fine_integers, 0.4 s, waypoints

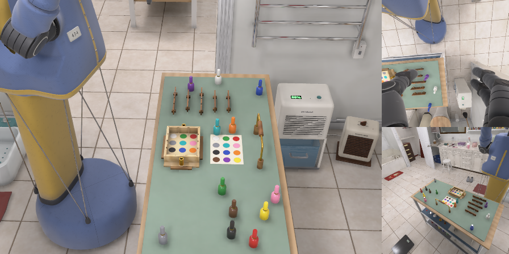R 336 331 414, -1 0 -100, -15 99 0, 125, tips 0 -76 177, 15 72 178, -15 72 178. Base. Camera 1114 -1448 1309, -24 71 -66, 95 32 0
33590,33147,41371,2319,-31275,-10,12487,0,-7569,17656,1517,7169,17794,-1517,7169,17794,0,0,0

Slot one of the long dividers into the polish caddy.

37090,28158,35681,6907,-30603,-61,9568,0,-6380,17671,1517,5198,17801,-1517,5198,17801,13,28,2
